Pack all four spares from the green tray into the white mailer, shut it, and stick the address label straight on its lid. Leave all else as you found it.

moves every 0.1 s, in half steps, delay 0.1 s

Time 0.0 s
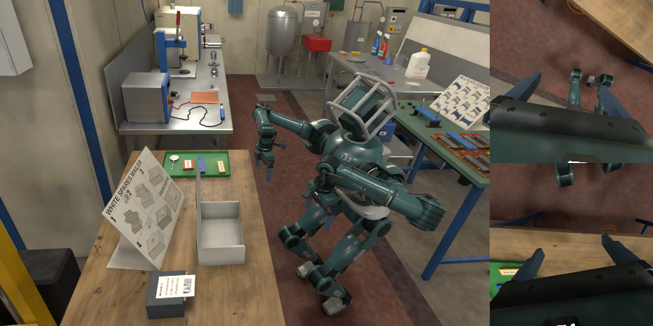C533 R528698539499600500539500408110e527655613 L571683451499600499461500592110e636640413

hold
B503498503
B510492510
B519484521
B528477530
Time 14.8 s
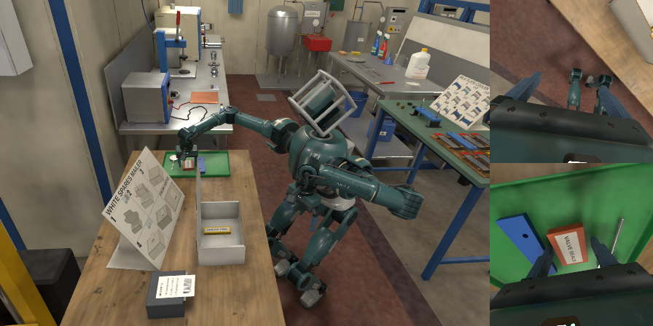C533 R431725589496597524402500480071e486667630 L555683447500600499442500581110e626641424

R501500498500500500481
hold
hold
hold
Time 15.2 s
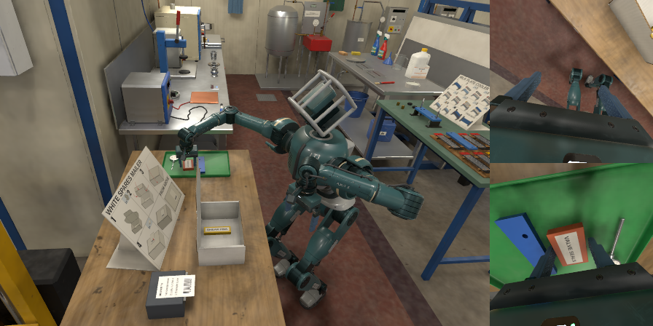C533 R431725589496597524402500480056e486667629 L555683447500600499442500581110e626641424

hold
hold
R500484500
R500466500
R500444500
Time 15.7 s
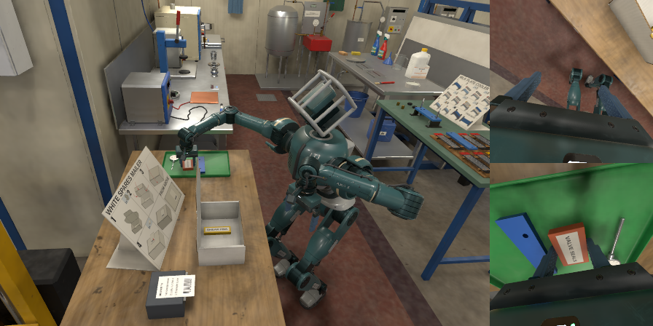C533 R431724589496597524402501480055e486667630 L555683447500600499442500581110e626641424

R498432499
R498436499
R500450500
R499472502
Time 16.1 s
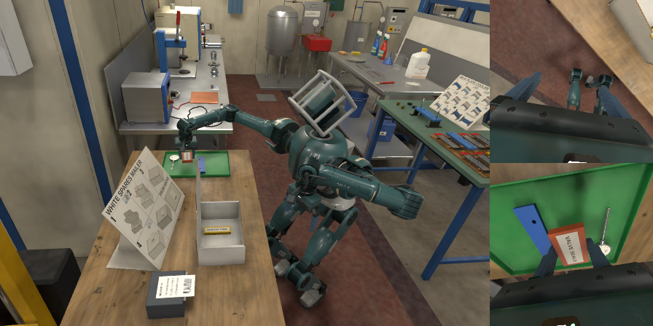C533 R431711589496597524402500480055e486664629 L555683447500600499442500581110e626641424

hold
R500500500
hold
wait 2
R524494473500490500500e502492501
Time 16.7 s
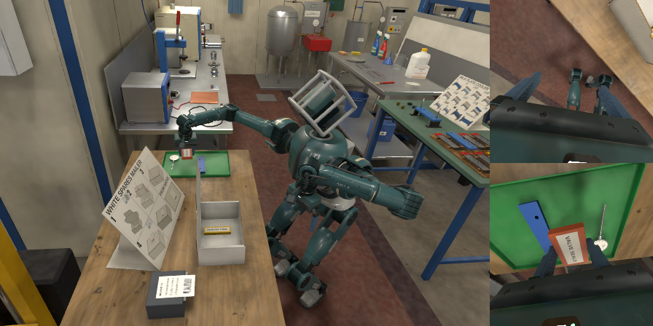C533 R431708589496597524402501480055e486664629 L555683447500600499442500581110e626641424

R548488442500480500500e499488496
R567480416499470502500e495486488
R579478403500466500500
R587476397501464498500
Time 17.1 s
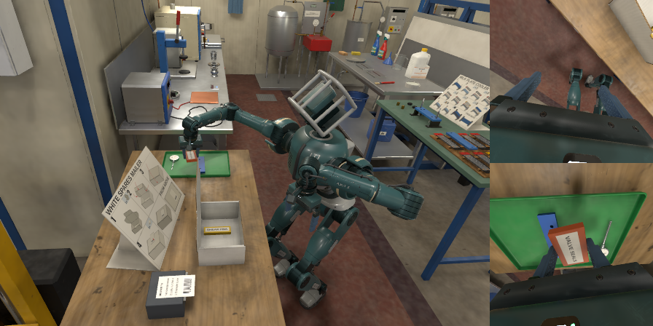C533 R442705576491597523407500464055e485661626 L555683447500600499442500581110e626641424

R588476395499462498500
R586478392498462499500
R583478389500462500500e476466425
R576480385501462498500e477464413
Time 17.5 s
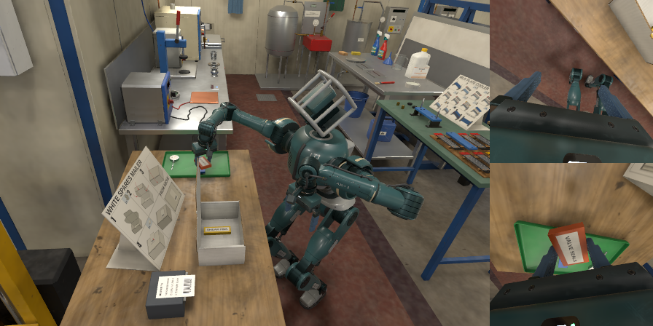C533 R458700556486597520418499443055e481658618 L555683447500600499442500581110e626641424

R567482379501460498500e481466400
R558486375499460498500
R551488371498460499500
R541492366498460499500
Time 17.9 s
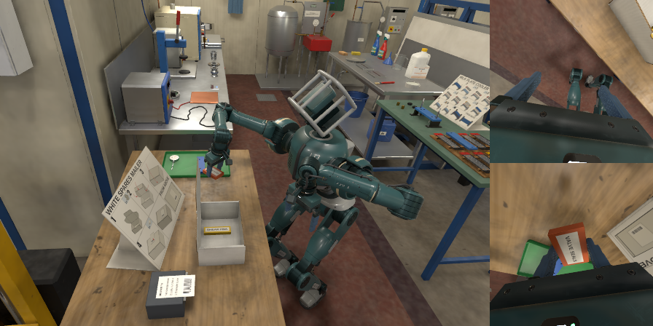C533 R472697531481597516438500422055e477650597 L555683447500600499442500581110e626641424

R532496364500460500500
R522498361500460500500
R514500361498460501500e530494384
R506502359498460501500
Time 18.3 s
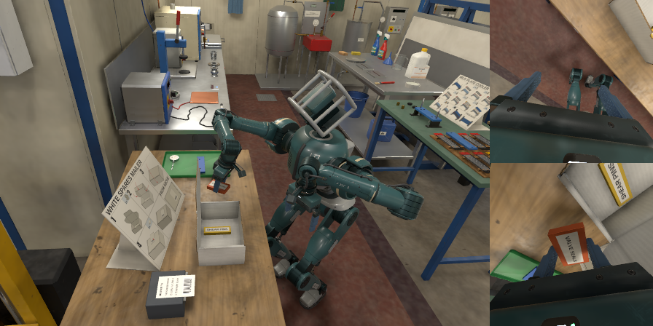C533 R480695502478597510463501407055e479649570 L555683447500600499442500581110e626641424

R502502358498462501500
R502502360498462501500
R500504366498464501500
R499522384498468501500
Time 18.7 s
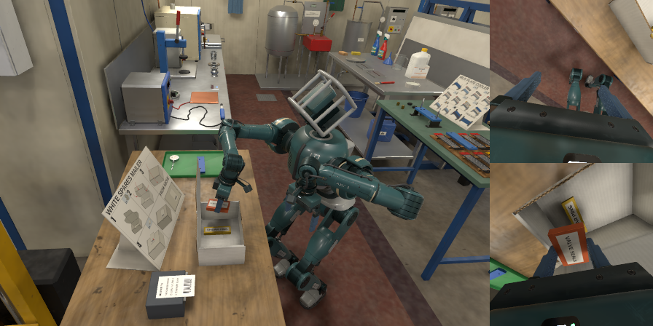C533 R482696472476597503491501400055e490650545 L555683447500600499442500581110e626641424

R500548407498474501500
R496570445499484502500
R496584476
R495590495
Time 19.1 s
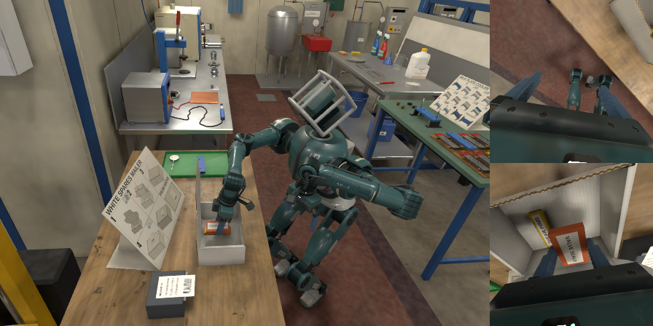C533 R483705453477597498510501400055e503657528 L555683447500600499442500581110e626641424

R496584501498500501500
R498564501
R498544501500500500513
R500524500
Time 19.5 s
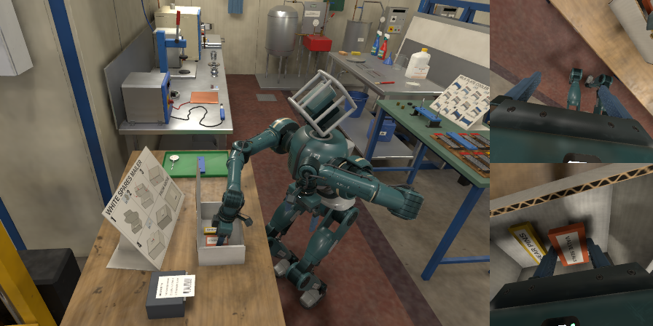C533 R482722452476597498510500400055e501666528 L555683447500600499442500581110e626641424

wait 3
R500500500
hold
hold
R500466500
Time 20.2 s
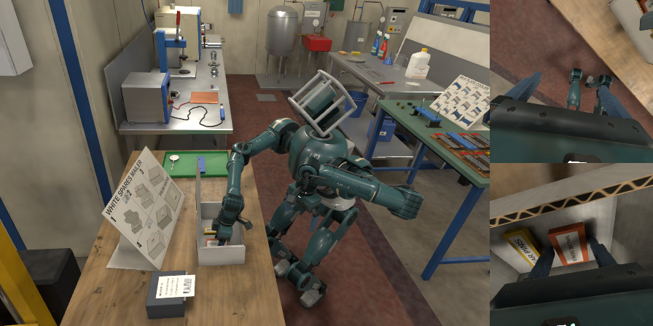C533 R482725452476597498510500401068e502668528 L555683447500600499442500581110e626641424

R499428502
R498394508498502499500
R499386520499506498491
R498416553497514495500
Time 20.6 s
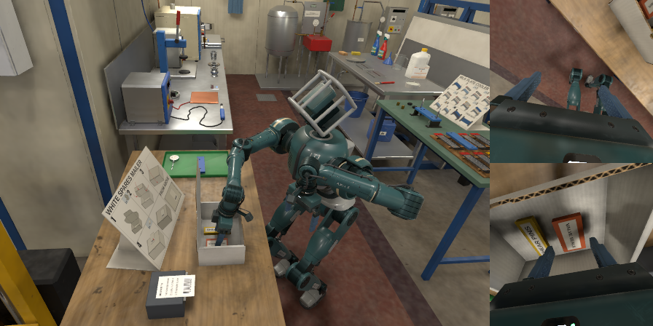C533 R482712453476597497510500400068e502661529 L555683447500600499442500581110e626641424

R499456584496524493500
R496484611494530490500
R498492626493536488500
R497498636493538488500
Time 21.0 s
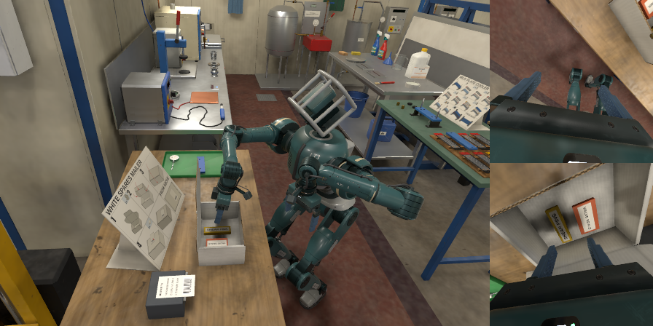C533 R482699468480598497495496400059e489653545 L555683447500600499442500581110e626641424

R497500638493538488500
R495502637493540486500
R491502636493540486500
R487504635493540488500e488508642
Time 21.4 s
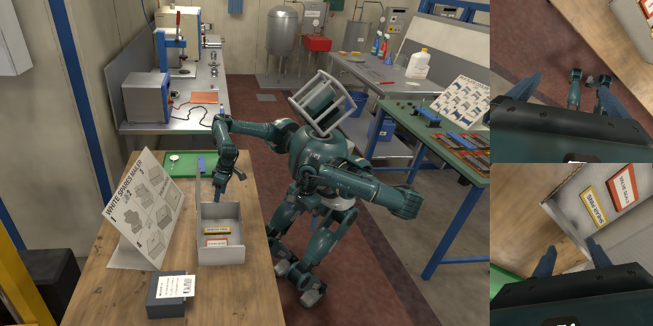C533 R480699500488599495464491407059e476654580 L555683447499600499442500581110e626641424

R483506634493540488500
R478510633493540486500
R470512631493538486500
R464514629493538488500
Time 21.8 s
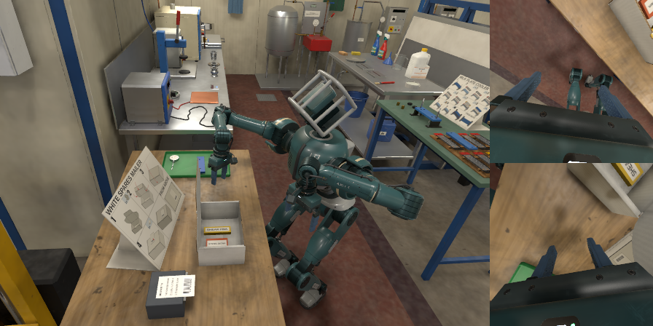C533 R476700528494599491438490422059e478658611 L555683447499600499442500581110e626641424

R460516628493538488500
R455518625493538488500
R450520619492538490500
R446522618492538490500
